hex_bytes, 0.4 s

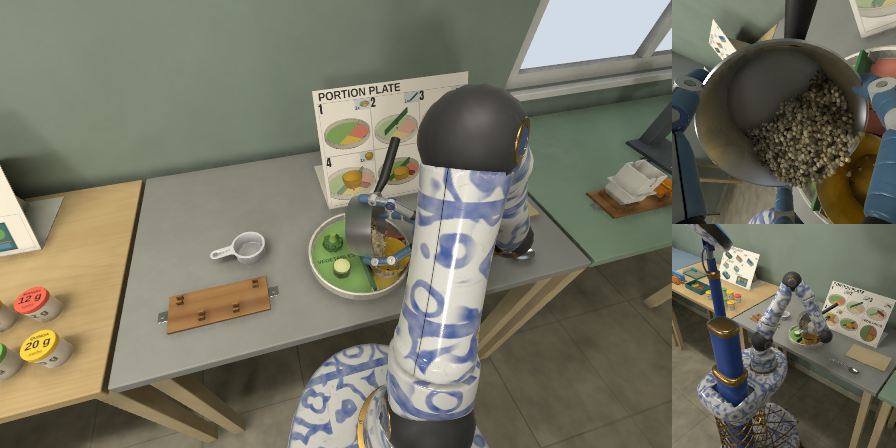R 78 501 428, -90 27 34, 27 96 -3, 130, tips 0 -75 148, 61 37 146, -63 37 146. Base. Head -15 49. Camera 633, 0 76 65, 100 0 0

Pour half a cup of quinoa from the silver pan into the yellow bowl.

6A07EE7B693F85336231580080F7FD7F08017FA80C7F67FA800800800800800
